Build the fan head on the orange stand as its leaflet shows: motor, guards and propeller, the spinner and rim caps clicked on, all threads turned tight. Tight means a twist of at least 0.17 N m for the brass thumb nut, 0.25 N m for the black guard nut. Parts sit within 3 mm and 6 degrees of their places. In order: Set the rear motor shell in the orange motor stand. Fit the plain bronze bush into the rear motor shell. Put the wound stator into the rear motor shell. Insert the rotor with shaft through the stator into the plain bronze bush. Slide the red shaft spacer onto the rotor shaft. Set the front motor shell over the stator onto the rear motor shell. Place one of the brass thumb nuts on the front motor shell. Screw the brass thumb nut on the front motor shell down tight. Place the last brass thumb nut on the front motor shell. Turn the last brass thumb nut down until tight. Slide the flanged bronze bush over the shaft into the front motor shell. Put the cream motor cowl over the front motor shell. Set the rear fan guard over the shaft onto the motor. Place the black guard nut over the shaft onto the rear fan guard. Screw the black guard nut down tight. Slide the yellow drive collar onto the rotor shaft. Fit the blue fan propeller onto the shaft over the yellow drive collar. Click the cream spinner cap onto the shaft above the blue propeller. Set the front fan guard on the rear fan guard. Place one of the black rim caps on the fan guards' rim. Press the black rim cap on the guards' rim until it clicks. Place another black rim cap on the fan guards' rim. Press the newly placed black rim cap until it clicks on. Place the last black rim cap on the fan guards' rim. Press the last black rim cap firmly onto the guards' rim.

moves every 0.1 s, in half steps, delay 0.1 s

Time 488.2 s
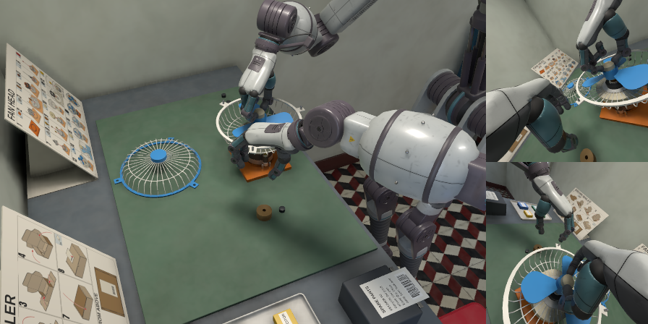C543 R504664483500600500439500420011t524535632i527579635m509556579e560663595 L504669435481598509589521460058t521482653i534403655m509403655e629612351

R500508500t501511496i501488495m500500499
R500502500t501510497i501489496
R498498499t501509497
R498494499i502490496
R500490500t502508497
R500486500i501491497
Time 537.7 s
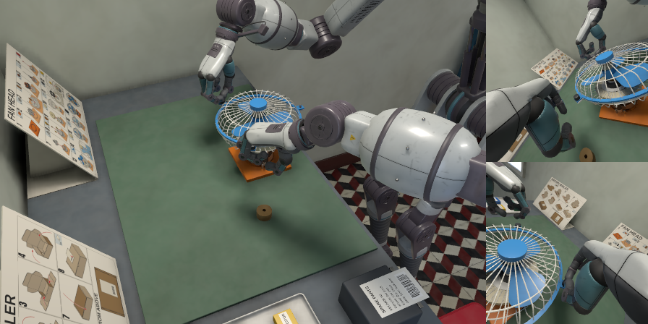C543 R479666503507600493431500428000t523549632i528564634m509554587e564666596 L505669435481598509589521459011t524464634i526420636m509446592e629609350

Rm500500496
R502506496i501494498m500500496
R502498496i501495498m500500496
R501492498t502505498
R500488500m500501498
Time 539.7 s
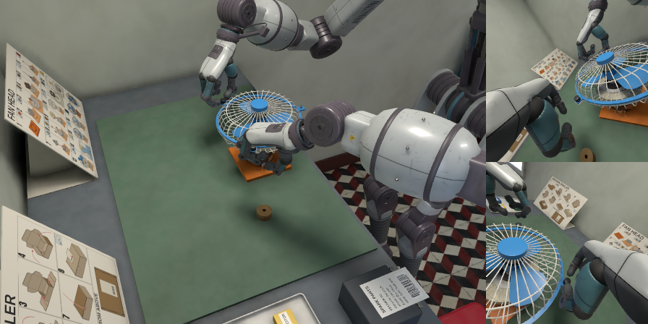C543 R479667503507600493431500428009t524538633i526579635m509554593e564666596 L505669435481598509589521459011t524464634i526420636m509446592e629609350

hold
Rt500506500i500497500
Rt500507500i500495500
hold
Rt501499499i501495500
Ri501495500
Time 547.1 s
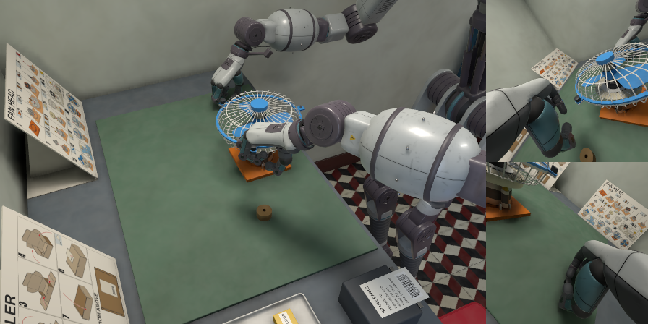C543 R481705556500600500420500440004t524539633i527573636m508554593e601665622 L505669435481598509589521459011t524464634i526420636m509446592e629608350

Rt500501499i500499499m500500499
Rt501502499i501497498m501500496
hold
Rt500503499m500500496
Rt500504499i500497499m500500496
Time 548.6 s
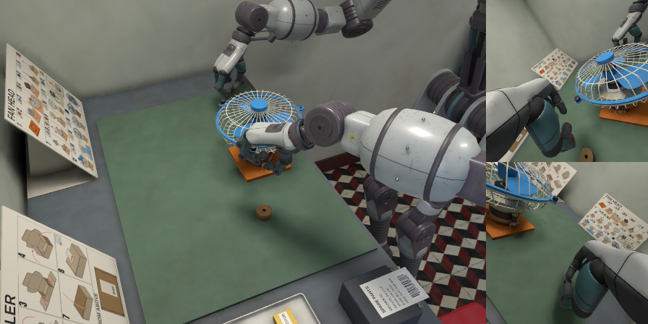C543 R484689552499600500425499433002t524540633i527572636m509555582e597661626 L505669435481598509589521459011t524464634i526420636m509446592e629608350

R553424435499464497500
R555430432498462499500
R557436431498462499500
R558444429499460497500
R556446428499460497500e447488490
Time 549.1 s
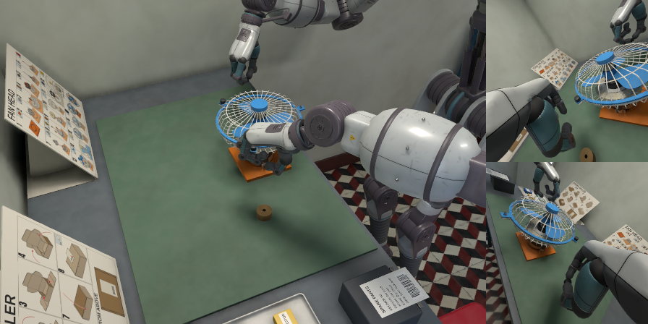C543 R498670536499600500449499414003t524540633i527572636m509555582e588656630 L505669435481598509589521459011t524464634i526420636m509446592e629609350

R557452426499460497500e447494481
R559456427499460497500e445498475
R559462427499460497500e445498471
R559466427499460497500e445502464
R556472428498460499500e446504457
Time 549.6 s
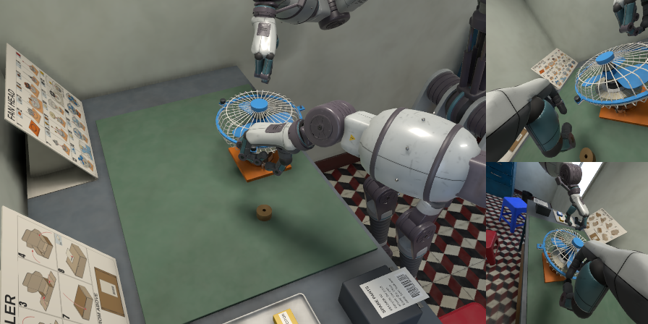C543 R513658518499600501481501402003t524540633i527572636m509555582e574654625 L505669435481598509589521459011t524464634i526420636m509446592e629609350

R559480427499460497500e449510450
R559488427497460496500e453514443
R556496430498460499500e460514443
R549522438499466497500e479520450
R540538451499474497500e496522461
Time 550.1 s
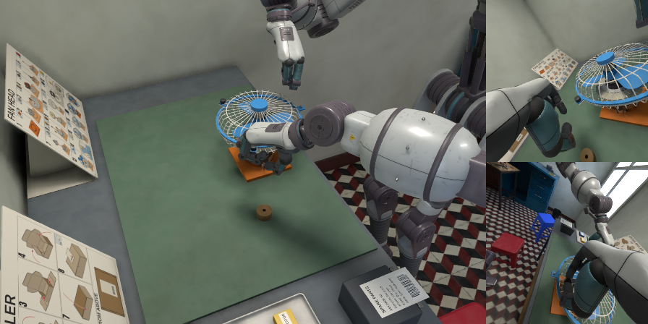C543 R528654500499600500516500401003t524540633i527572636m509555582e562656612 L505669435481598509589521459011t524464634i526420636m509446592e629609350

R525548470499484497500
R511542488
R501522498
R500510500
R500502500
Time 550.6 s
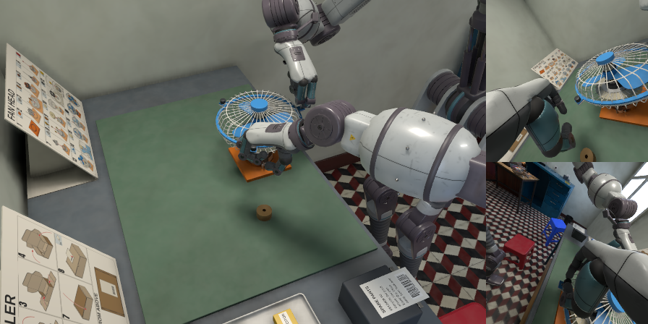C543 R534663493500600501529500404003t524540633i527572636m509555582e564660608 L505669435481598509589521459011t524464634i526420636m509446592e629609350

hold
hold
R500506500
R502514501
R502520501
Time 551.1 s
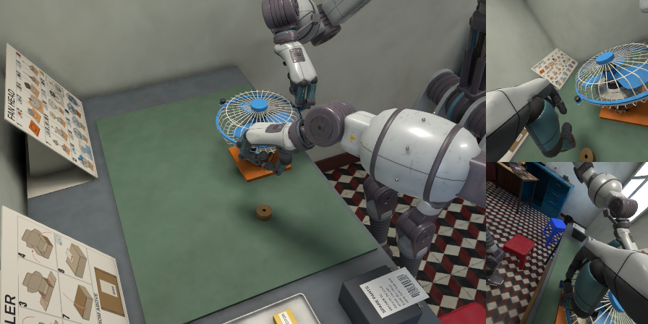C543 R534664493500600500529500404003t524540633i527572636m509555582e564660608 L505669435481598509589521459011t524464634i526420636m509446592e629609350

R503520499
hold
R500506500
hold
hold
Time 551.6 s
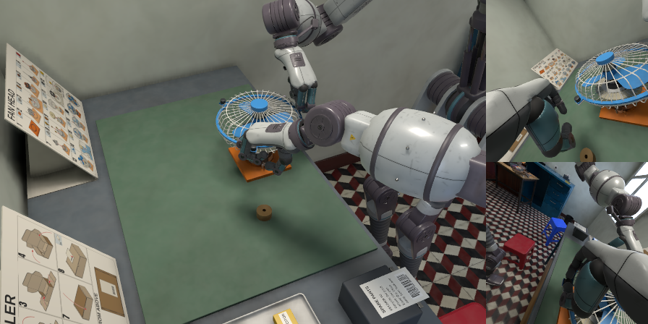C543 R534667494500600500529500404002t524540633i527571635m509555582e566660609 L505669435481598509589521459011t524464634i526420636m509446592e629609350

Rt500502499
Rt500501500i500499500
Rt500499500i500501500
hold
Rt500499500i500501500
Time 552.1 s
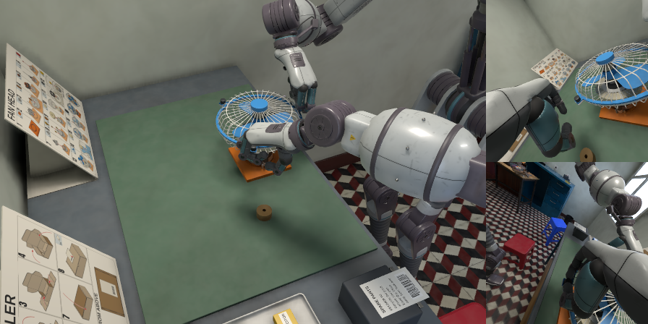C543 R534667494500600500529500404004t524539633i527572636m509555582e566660609 L505669435481598509589521459011t524464634i526420636m509446592e629609350

Rt500499500i500501500
Rt500496500i499503500
Rt500494500i499505499
Rt500496500i499504500
Rt500499500i500502500
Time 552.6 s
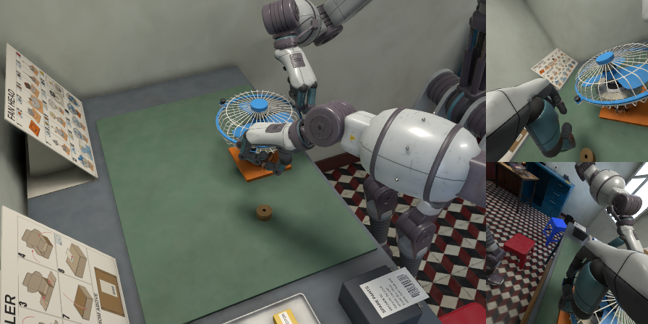C543 R534667494500600500529500404011t524535633i526577635m509555582e566660609 L505669435481598509589521459011t524464634i526420636m509446592e629609350

R500498500t500502500
R500492500499500502500
R500484500498500504500t500502500
R499482502497500510500i499502500m500499504
R499484502497500514500m500499507
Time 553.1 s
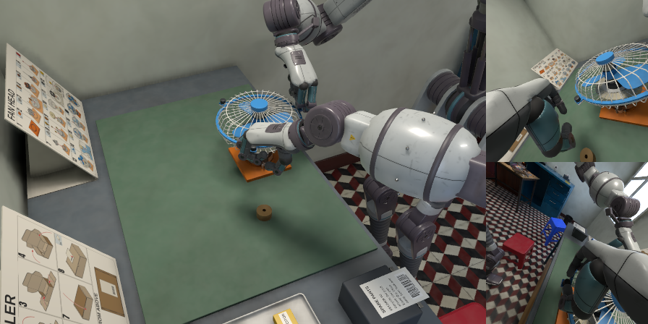C543 R534665493498600499529500404010t524536633i526578635m509555582e566660609 L505669435481598509589521459011t524464634i526420636m509446592e629609350

R499492502496500512500i500501500m500500507
R500496500m500500506
Rm500500504
Rt500502500i500498500m500500503
Rt500505500i500495500
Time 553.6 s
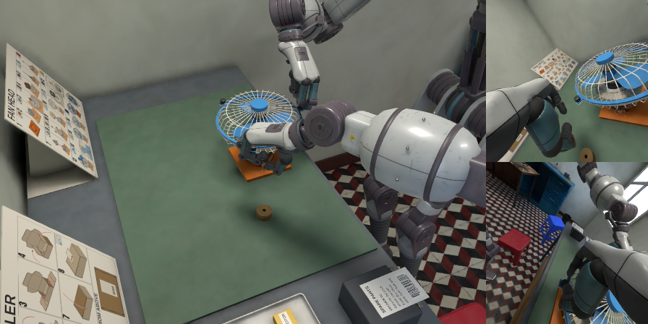C543 R534664494492600497529500404009t524537633i526579636m509554591e566659611 L505669435481598509589521459011t524464634i526420636m509446592e629609350

hold
Ri501495500
Rt500502500i501495500
Rt500502500i501495500
Rt500503500i500495500
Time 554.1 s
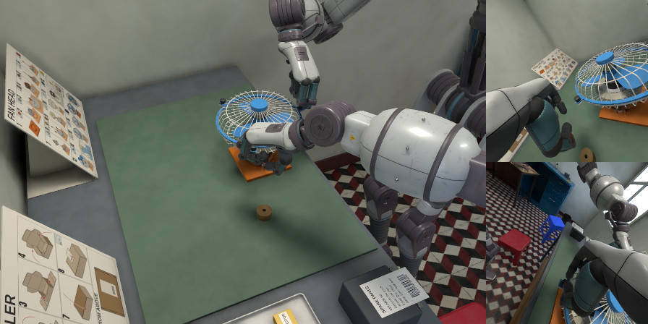C543 R534664494492600497529500404001t524542633i527572636m509554592e566659611 L505669435481598509589521459011t524464634i526420636m509446592e629609350

Rt500504500i500495500
Rt500504500i500495500
Rt500504500
Rt500504500
R500508500t500504500
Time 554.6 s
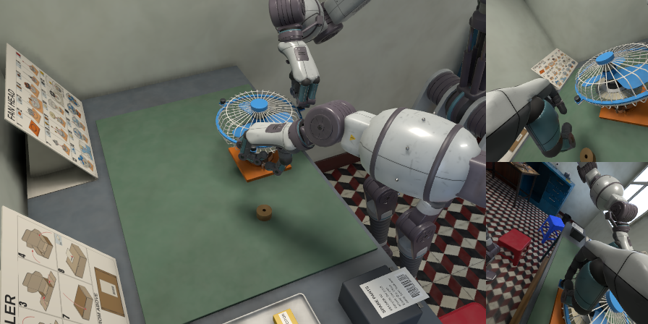C543 R534664494492600497529500404000t524547633i528565636m509554592e566659611 L505669435481598509589521459011t524464634i526420636m509446592e629609350

R500514500t500500499i500499499
R502518501t501501499i501497498m500500499e513506500
R499518502m500500496e513506500
R499516502
Rt500504499i500497500m500500496
